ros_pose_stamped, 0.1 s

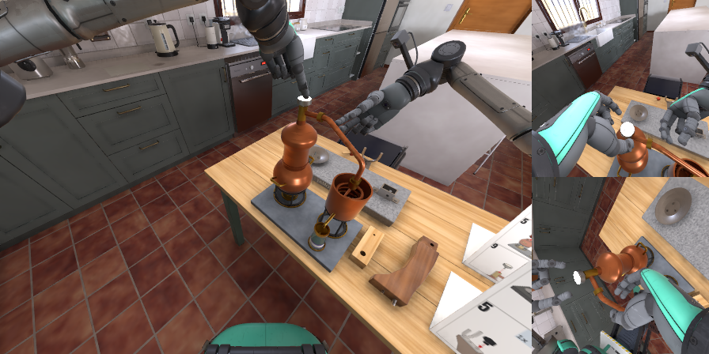R 522 -188 1090, -59 80 -9, 47 25 -85, 28, tips 15 25 124, 23 68 125, 6 68 125, -10 40 66, -22 39 60. L 566 -83 1149, 1 -46 -89, -100 2 -2, 34, tips 15 -13 125, 15 -80 125, 7 -43 74, -10 -40 66, -21 -39 60. Base. Head 0 38. Camera 144 -1 1290, 70 0 -72, 0 -100 0
right_pose: {position: {x: 0.5225, y: -0.1877, z: 1.0898}, orientation: {x: -0.612, y: -0.411, z: 0.026, w: 0.675}}
right_gripper: {position: 0.0276}
right_thumb: {thumb_x: 0.0147, thumb_y: 0.0252, thumb_z: 0.1245}
right_index: {index_x: 0.0232, index_y: 0.0677, index_z: 0.1254}
right_middle: {middle_x: 0.0065, middle_y: 0.0679, middle_z: 0.1253}
right_ring: {ring_x: -0.0098, ring_y: 0.0402, ring_z: 0.0662}
right_little: {little_x: -0.0217, little_y: 0.0387, little_z: 0.0598}
left_pose: {position: {x: 0.5664, y: -0.0831, z: 1.1494}, orientation: {x: 0.677, y: -0.696, z: 0.172, w: 0.164}}
left_gripper: {position: 0.0336}
left_thumb: {thumb_x: 0.0155, thumb_y: -0.0129, thumb_z: 0.1248}
left_index: {index_x: 0.0151, index_y: -0.0797, index_z: 0.1253}
left_middle: {middle_x: 0.0065, middle_y: -0.0432, middle_z: 0.0741}
left_ring: {ring_x: -0.0101, ring_y: -0.0401, ring_z: 0.0659}
left_little: {little_x: -0.0209, little_y: -0.0391, little_z: 0.0595}
base: {forward: 0.0000, left: 0.0000, turn_left: 0.000}
head: {pan: -0.001, tilt: 0.663}

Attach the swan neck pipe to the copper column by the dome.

right_pose: {position: {x: 0.5205, y: -0.1888, z: 1.1051}, orientation: {x: -0.644, y: -0.445, z: -0.007, w: 0.623}}
right_gripper: {position: 0.0273}
right_thumb: {thumb_x: 0.0149, thumb_y: 0.0254, thumb_z: 0.1246}
right_index: {index_x: 0.0232, index_y: 0.0671, index_z: 0.1254}
right_middle: {middle_x: 0.0064, middle_y: 0.0680, middle_z: 0.1252}
right_ring: {ring_x: -0.0098, ring_y: 0.0403, ring_z: 0.0658}
right_little: {little_x: -0.0215, little_y: 0.0386, little_z: 0.0598}
left_pose: {position: {x: 0.5681, y: -0.0365, z: 1.1531}, orientation: {x: 0.691, y: -0.680, z: 0.182, w: 0.166}}
left_gripper: {position: 0.0342}
left_thumb: {thumb_x: 0.0156, thumb_y: -0.0127, thumb_z: 0.1248}
left_index: {index_x: 0.0152, index_y: -0.0794, index_z: 0.1253}
left_middle: {middle_x: 0.0061, middle_y: -0.0438, middle_z: 0.0736}
left_ring: {ring_x: -0.0101, ring_y: -0.0397, ring_z: 0.0656}
left_little: {little_x: -0.0206, little_y: -0.0392, little_z: 0.0596}
base: {forward: -0.0001, left: -0.0001, turn_left: 0.000}
